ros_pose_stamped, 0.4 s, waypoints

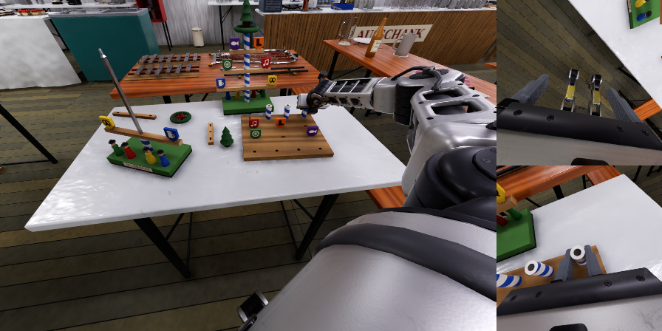R 539 -696 65, 59 -49 -64, -64 -77 1, 22. L 386 120 354, 0 0 -100, 0 -100 0, 110. Base. Head -38 45. Camera 105 -50 451, 56 -43 -71, -61 -79 0
right_pose: {position: {x: 0.5392, y: -0.6956, z: 0.0653}, orientation: {x: 0.853, y: -0.304, z: 0.398, w: 0.146}}
right_gripper: {position: 0.0216}
left_pose: {position: {x: 0.3860, y: 0.1196, z: 0.3540}, orientation: {x: -1.000, y: -0.001, z: 0.000, w: 0.000}}
left_gripper: {position: 0.1100}
base: {forward: 0.0000, left: 0.0000, turn_left: 0.000}
head: {pan: -0.656, tilt: 0.787}

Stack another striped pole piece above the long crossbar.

right_pose: {position: {x: 0.5435, y: -0.6729, z: 0.1164}, orientation: {x: 0.858, y: -0.291, z: 0.401, w: 0.136}}
right_gripper: {position: 0.0004}
left_pose: {position: {x: 0.3859, y: 0.1197, z: 0.3541}, orientation: {x: -1.000, y: -0.001, z: 0.000, w: 0.000}}
base: {forward: -0.0001, left: 0.0000, turn_left: 0.000}
head: {pan: -0.653, tilt: 0.785}
